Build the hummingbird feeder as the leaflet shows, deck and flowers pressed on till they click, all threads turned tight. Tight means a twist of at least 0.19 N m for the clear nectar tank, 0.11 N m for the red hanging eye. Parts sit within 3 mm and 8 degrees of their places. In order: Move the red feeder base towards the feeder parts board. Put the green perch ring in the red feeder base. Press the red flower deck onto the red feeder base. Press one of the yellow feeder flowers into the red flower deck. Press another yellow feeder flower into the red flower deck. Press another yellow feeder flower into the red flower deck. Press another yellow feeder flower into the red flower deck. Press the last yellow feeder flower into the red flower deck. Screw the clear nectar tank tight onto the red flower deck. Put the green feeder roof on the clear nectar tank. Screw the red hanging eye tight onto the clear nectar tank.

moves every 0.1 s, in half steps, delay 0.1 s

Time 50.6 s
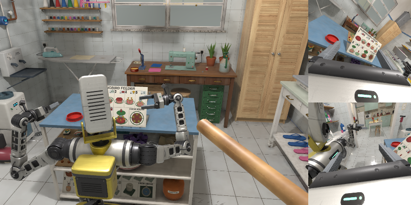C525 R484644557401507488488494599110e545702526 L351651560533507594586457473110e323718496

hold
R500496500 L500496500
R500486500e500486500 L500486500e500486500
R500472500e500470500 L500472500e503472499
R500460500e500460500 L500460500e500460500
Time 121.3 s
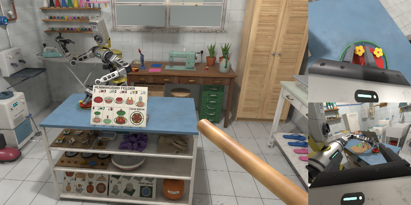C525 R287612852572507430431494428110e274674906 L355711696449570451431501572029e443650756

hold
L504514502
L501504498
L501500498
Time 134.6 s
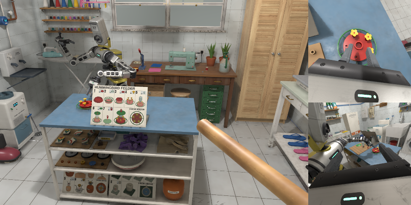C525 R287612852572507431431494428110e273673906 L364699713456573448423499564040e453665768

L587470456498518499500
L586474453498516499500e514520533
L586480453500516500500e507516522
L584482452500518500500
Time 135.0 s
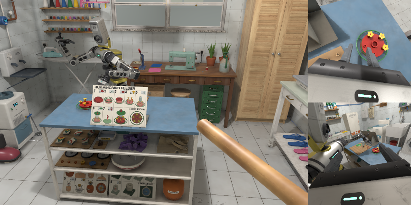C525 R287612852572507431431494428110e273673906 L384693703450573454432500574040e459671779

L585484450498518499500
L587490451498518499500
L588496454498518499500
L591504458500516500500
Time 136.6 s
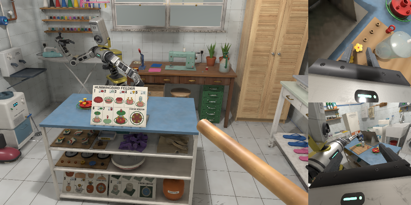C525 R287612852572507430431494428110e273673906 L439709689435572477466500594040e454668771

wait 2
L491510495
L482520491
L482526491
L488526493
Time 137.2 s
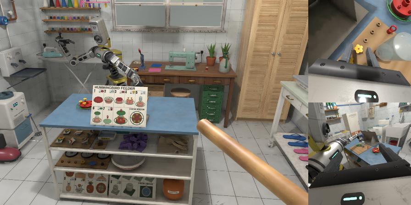C525 R287612852572507430431494428110e273673906 L437711688435573477466499594040e453669770

L494522499
L498516499
L500508500
hold
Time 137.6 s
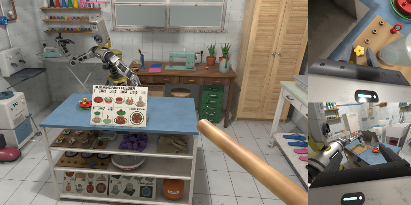C525 R287612852572507431431494428110e273673906 L435716687435573477466499594040e452670769

L502500501500500500460
hold
L500500500
hold
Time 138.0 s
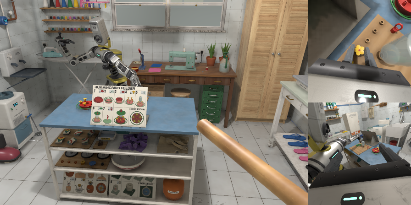C525 R287612852572507430431494428110e273673906 L435716687435572477466500594029e452670769

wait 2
L500484500
L498464499
L488442501498498499500
L477428501500496500500
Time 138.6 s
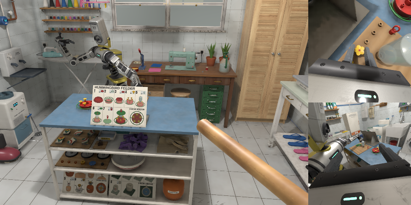C525 R287612852572507431431494428110e273673906 L435712687435572477466500594029e453669770

L461422502499496502500
L444422504499496502500
L431432511500496500500
L419446516502496501500
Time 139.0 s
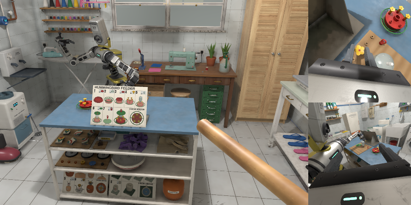C525 R287612852572507431431494428110e273673906 L427696688436572474463500593029e456667773

L410468520501496503500
L407488525499496502500
L407506530500494500500
L408522532500494500500
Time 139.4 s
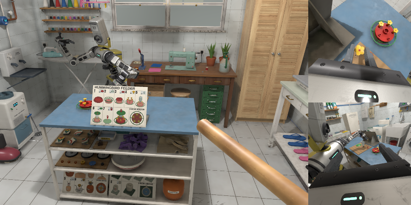C525 R287612852572507431431494428110e273673906 L407688692437572472460500592029e457668775

L413536535501496503500
L418544538501496503500
L423548538500496500500
L429548539500496500500
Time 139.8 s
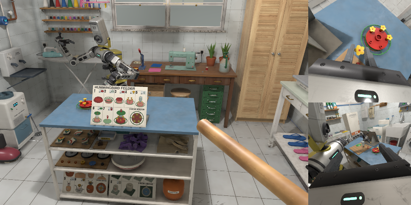C525 R287612852572507431431494428110e273673906 L388695699438572470456500590029e458671777

L446536533500496500500
L466524525
L484512514
L494506506
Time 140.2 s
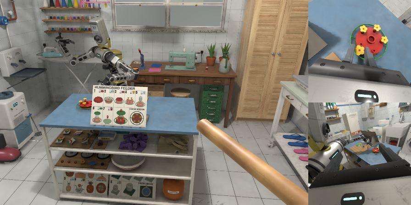C525 R287612852572507431431494428110e273673906 L376703706439572468454500589029e457672777

hold
hold
hold
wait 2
L488500493
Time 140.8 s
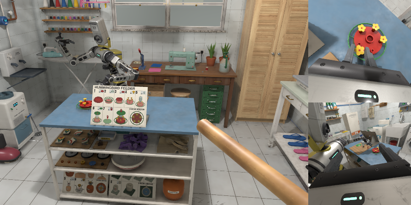C525 R287612852572507430431494428110e273673906 L375704707439572468454500589029e457672777

L473502488
L468506483
L468510483
L479516489
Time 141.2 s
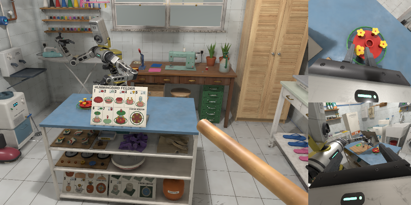C525 R287612852572507430431494428110e273673906 L369705704439573468454500589029e455670773

L488518496
L496518498
L500516500
L502518501
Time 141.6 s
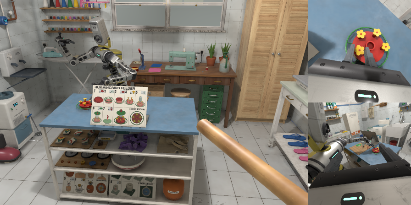C525 R287612852572507430431494428110e273673906 L367708703439572468454500589029e453669770

L502520501
L502518501
L505522503
L505526503
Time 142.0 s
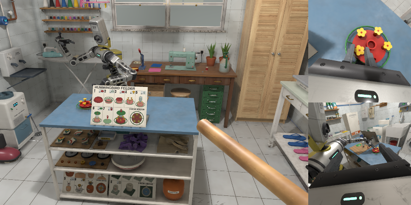C525 R287612852572507430431494428110e273673906 L367710703438571467454501589029e453670771

L505528503
hold
hold
L502516501
L500504500
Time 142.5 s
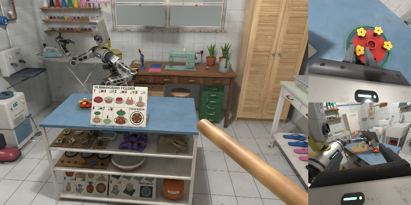C525 R287612852572507430431494428110e274674906 L367711703438571467454501589029e453671771

L500500500
L498498499501500498511
hold
hold
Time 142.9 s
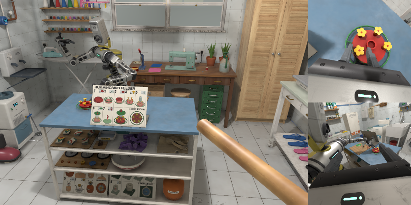C525 R287612852572507431431494428110e273674906 L367710703439572468454500589040e453670770

hold
L502496501
L503478499500498500500
L510458494500496500500
L533444481500490500500
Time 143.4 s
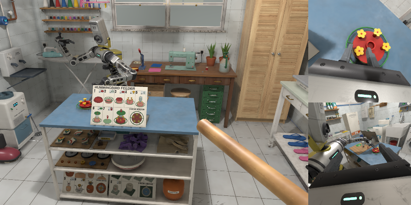C525 R287612852572507431431494428110e273673906 L367707703439572467453500588040e453670771

L557442469500486500500
L576450464500484500500
L585460464500482500500
L590470467500482500500
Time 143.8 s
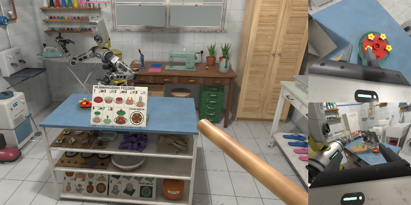C525 R287612852572507431431494428110e273673906 L381695696443572461443500582040e455671773

L596478469500484500500
L598484473500484500500
L599490476501482498500e515500519
L600498478501482498500e515500519
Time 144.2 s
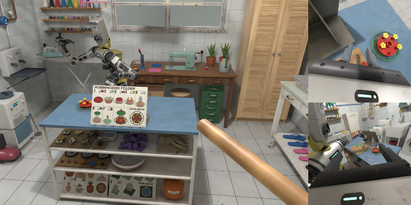C525 R287612852572507431431494428110e273673906 L403690690448572454433500575040e458673778

L599502480500484500500e512504520
L600510483500482500500
L600518487500482500500
L600528492498482499500
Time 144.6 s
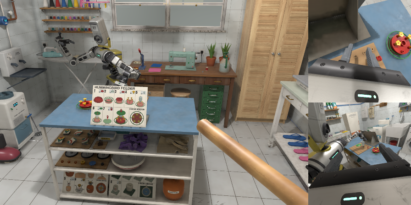C525 R287612852572507431431494428110e273674906 L425692687455572448424499565040e461673783

L595536496499482497500
L585548502501484498500
L573558507500484500500
L550552508500488500500
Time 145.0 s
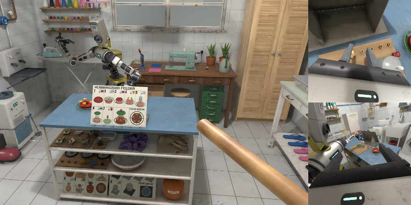C525 R287612852572507430431494428110e273674906 L445701687462573443417500555040e462676788

L525538509500492500500
L509524505500494500500
L504512502
hold
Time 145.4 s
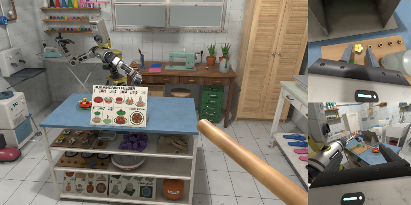C525 R287612852572507430431494428110e273674906 L450708688465572440413500550040e462680792

hold
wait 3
L496510491
L492520482
L491526484499500497500
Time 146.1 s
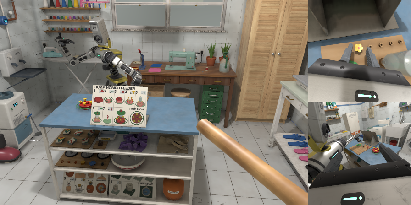C525 R287612852572507430431494428110e273674906 L450709688465572440413500550040e462680791

L492528489
L497524494
L499516497
hold
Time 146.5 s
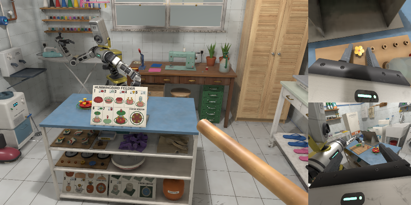C525 R287612852572507430431494428110e273674906 L448715685466573440413501550040e460681789

hold
L500500500500500500460
hold
hold
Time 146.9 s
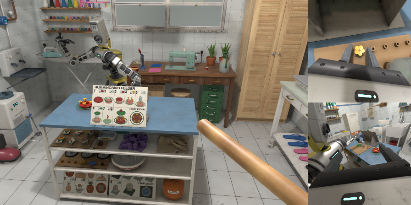C525 R287612852572507430431494428110e273674906 L448716685466573440413501550032e460681789

hold
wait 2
L500484500
L499464502
L495440509
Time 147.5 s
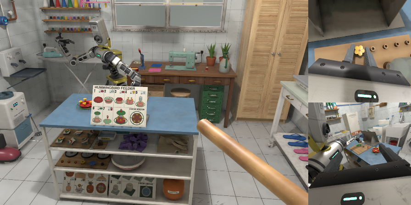C525 R287612852572507431431494428110e273674906 L448715685466573440413501550029e460681789

L491424518
L480416528e512486511
L468414535502502501500e501502507
L455416537e500504504
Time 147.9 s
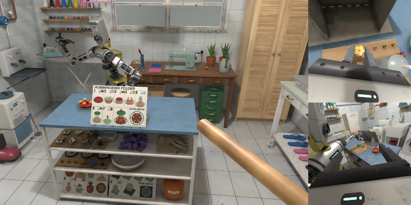C525 R287612852572507431431494428110e273673906 L446699689466573440413501550029e463677791

L446422537
L436434539500500500500
L425446539
L415460541e485514485
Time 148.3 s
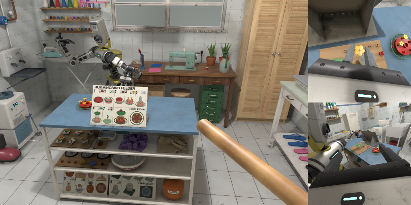C525 R287612852572507431431494428110e273674906 L434682697466573440413501550029e464677792

L409472540e481520481
L405490538
L405504538
L406518536
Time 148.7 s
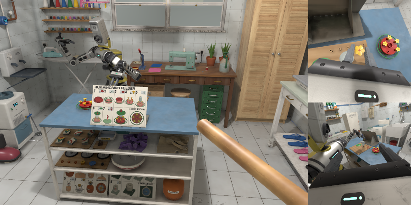C525 R287612852572507431431494428110e273674906 L415676706466573440413501550029e461679789

L409528535
L411538534
L414548534
L420554532
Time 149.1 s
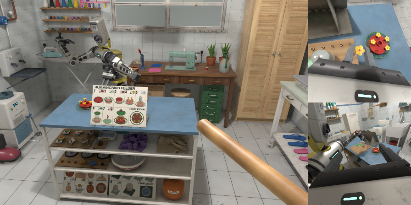C525 R287612852572507431431494428110e273674906 L394682713466573440413501550029e460679786

L424560532
L428564532
L434564530
L451552524e488494480
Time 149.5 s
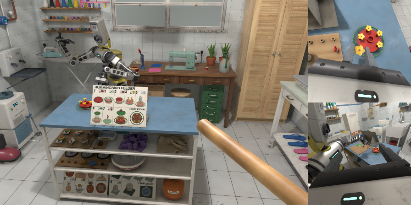C525 R287612852572507430431494428110e273674906 L377695720466573440413501550029e457679782

L471536516
L484520509
L494508503
L497502501
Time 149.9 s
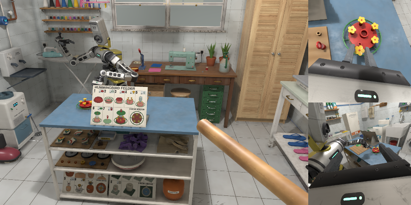C525 R287612852572507430431494428110e273674906 L369703724466573440413501550029e455678778

L500502500
hold
hold
hold
